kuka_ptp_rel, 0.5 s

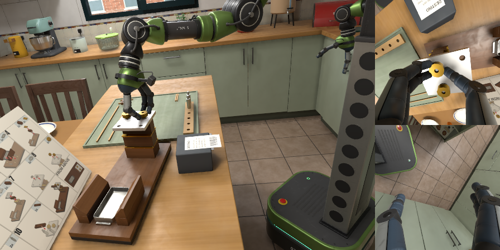R joints 3 -53 126 0 -89 0, 151 -221 954, 42 -2 -91, 91 -4 42, 126, tips 0 -75 146, 12 74 147, -12 74 147. L joints 71 33 63 -21 -71 -139, 257 810 1047, 4 -13 -99, -33 94 -13, 19, tips 0 19 144, 12 -18 146, -12 -17 145. Torso joints 835. Base. Camera -436 1138 1386, 72 -51 -47, -63 -77 -11

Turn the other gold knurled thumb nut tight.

R: PTP_REL {A1 -0.87, A2 -0.01, A3 0.03, A4 0.19, A5 -0.02, A6 0.85}
L: PTP_REL {A1 0.75, A2 -0.32, A3 0.43, A4 7.80, A5 2.54, A6 -15.72}
L: GRIP(4.2)
